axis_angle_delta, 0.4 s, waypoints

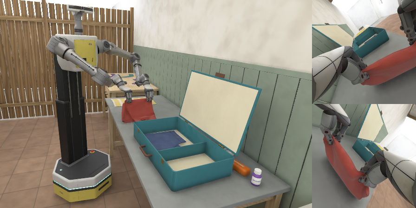R 437 174 163, 24 -6 -97, 94 -23 24, 4, tips 16 35 134, 26 55 136, 5 55 136, -11 51 130. L 546 312 161, 19 -15 -97, -79 57 -24, 2, tips 16 -34 134, 25 -52 135, 6 -53 136, -12 -53 133. Base. Camera 1449 -1189 685, -46 84 -30, 87 49 5

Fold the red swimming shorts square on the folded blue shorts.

right position: -0.1 0.0 0.6; rotation: -1.00 0.01 0.03 0.1; gripper: 0.0; thumb: 0.7 4.7 -2.4; index: -0.8 -2.7 -1.5; middle: 0.1 -1.6 -0.9; ring: 0.0 -0.5 -0.2
left position: 0.0 0.0 0.6; gripper: 0.0; thumb: 0.7 -4.7 -2.4; index: -0.7 2.5 -1.3; middle: -0.1 1.5 -0.9; ring: 0.0 0.2 -0.1
base: 0.0 0.0 0.0
